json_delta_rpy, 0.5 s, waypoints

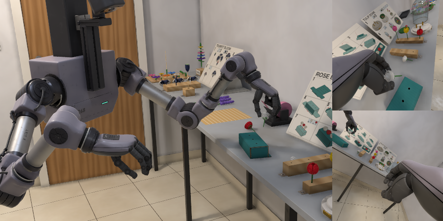R 560 -308 990, 32 27 -91, 69 59 42, 19, tips 15 30 124, 22 64 125, 5 64 126, -12 64 122, -32 65 109. L 624 366 957, 0 -15 -99, -98 -18 3, 27, tips 15 -26 123, 22 -67 125, 5 -67 125, -12 -42 58, -28 -40 52. Base. Camera 1181 -1003 1419, -58 77 -28, 81 59 -6

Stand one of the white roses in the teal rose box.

{"right": {"position": {"x": 0.1, "y": -0.2, "z": 0.1}, "thumb": {"thumb_x": 0.1, "thumb_y": 0.2, "thumb_z": 0.3}, "index": {"index_x": 0.0, "index_y": 0.5, "index_z": 0.1}, "middle": {"middle_x": 0.0, "middle_y": -0.6, "middle_z": -0.5}, "ring": {"ring_x": -0.5, "ring_y": 0.4, "ring_z": 0.0}}, "left": {"position": {"x": -62.4, "y": 24.1, "z": -26.8}, "rotation": {"roll": 32.3, "pitch": 6.9, "yaw": 5.0}, "grip": 0.12, "thumb": {"thumb_x": 1.0, "thumb_y": -5.1, "thumb_z": 0.0}, "index": {"index_x": 0.1, "index_y": 2.3, "index_z": -0.5}, "middle": {"middle_x": 0.0, "middle_y": 2.6, "middle_z": -0.8}, "ring": {"ring_x": 0.1, "ring_y": 0.0, "ring_z": -0.1}, "little": {"little_x": 0.0, "little_y": 0.0, "little_z": -0.1}}}
